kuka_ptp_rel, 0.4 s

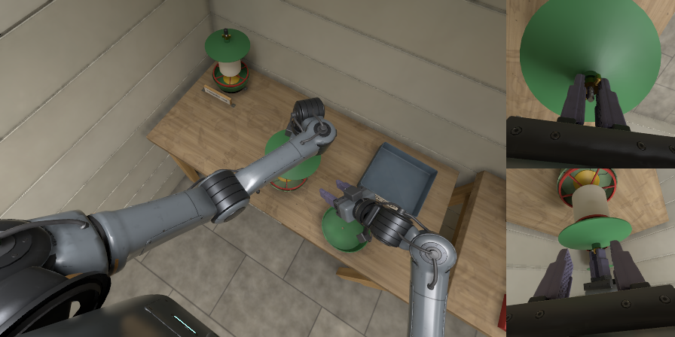R joints 16 24 -21 101 -66 -33 40, 499 -68 343, 35 61 -71, -87 50 0, 50. L joints 41 -14 -17 47 68 -91 55, 593 100 288, 0 0 -100, -98 -17 0, 18. Torso joints 648. Base. Camera 207 30 1015, 31 19 -93, 54 -84 0

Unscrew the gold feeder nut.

L: PTP_REL {A1 -0.23, A2 -0.05, A3 0.32, A4 0.44, A5 0.15, A6 0.22, A7 0.08}
L: GRIP(51.6)
